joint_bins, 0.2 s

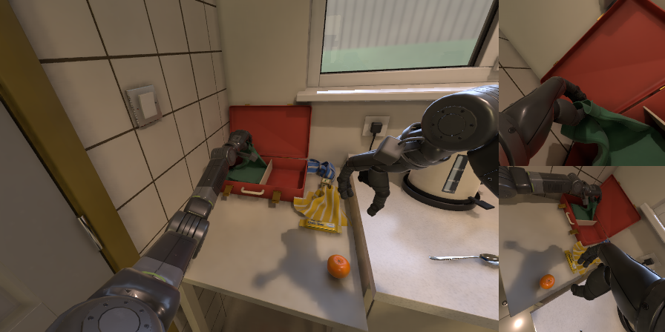R joints 92 -6 -53 72 70 -86 2, 490 172 1053, 0 0 -100, 36 93 0, 46, tips 15 17 124, 24 77 125, 6 78 125, -10 40 66, -21 39 60. L joints 53 45 4 50 36 -19 -13, 669 711 977, 66 40 -64, -59 -26 -77, 0, tips 16 -41 123, 24 -57 125, 5 -56 125, -10 -43 56, -22 -42 51. Torso joints 225. Base. Head 47 25. Camera 112 71 1339, 57 66 -49, 72 -68 -8

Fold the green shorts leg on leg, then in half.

128 129 128 129 128 128 129 121 128 128 128 128 128 128 128 128 128 128 128 128 128 128 128 129 128 128 129 128 126 128 0 128 128 128 128 128 128 128 128 128 128 128 128 128 128 128 128 128 128 128 128 128
